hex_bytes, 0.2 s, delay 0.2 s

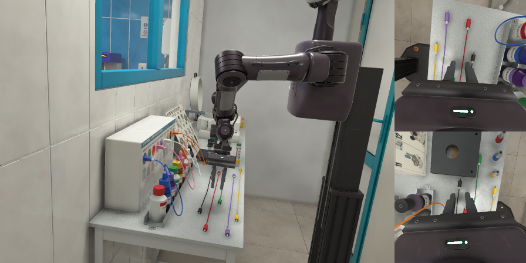R 146 424 1538, -4 92 40, 100 3 3, 23. L 111 449 1065, -8 94 -34, -99 -4 10, 23. Base. Camera 555, 2 22 97, 100 -8 0

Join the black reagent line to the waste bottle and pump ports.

7B67C39547828158D7CA47A194C92C80780E80ACA4800800800
